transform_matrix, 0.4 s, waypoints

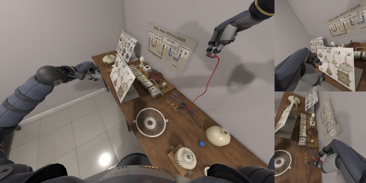R 478 -297 534, -18 10 -98, 98 2 -17, 0, tips 18 37 124, 18 59 127, 7 45 63, -10 43 56, -22 42 51. L 539 228 368, 35 -26 -90, -90 16 -40, 14, tips 14 -26 124, 15 -68 125, 7 -44 74, -10 -40 66, -21 -39 60. Base. Head 0 50. Camera 127 0 715, 64 0 -76, 0 -100 0
right matrix: 0.001 0.984 -0.176 0.478 0.995 0.016 0.098 -0.297 0.100 -0.175 -0.980 0.534; gripper: 0.000; thumb: 0.018 0.037 0.124; index: 0.018 0.059 0.127; middle: 0.007 0.045 0.063; ring: -0.010 0.043 0.056; little: -0.022 0.042 0.051
left matrix: -0.246 -0.904 0.349 0.539 -0.953 0.160 -0.256 0.228 0.175 -0.396 -0.902 0.368; gripper: 0.014; thumb: 0.014 -0.026 0.124; index: 0.015 -0.068 0.125; middle: 0.007 -0.044 0.074; ring: -0.010 -0.040 0.066; little: -0.021 -0.039 0.060
base: 0.000 0.000 0.000
head: 0.001 0.871

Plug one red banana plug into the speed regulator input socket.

right matrix: -0.097 0.988 0.116 0.505 0.995 0.100 -0.016 -0.231 -0.027 0.114 -0.993 0.590; thumb: 0.021 0.055 0.117; index: 0.019 0.038 0.119; middle: 0.007 0.044 0.063
left matrix: -0.564 -0.696 0.443 0.535 -0.825 0.493 -0.276 0.161 -0.027 -0.522 -0.853 0.347; thumb: 0.014 -0.026 0.123; index: 0.015 -0.067 0.125; middle: 0.006 -0.044 0.074; ring: -0.010 -0.041 0.066
head: 0.001 0.870
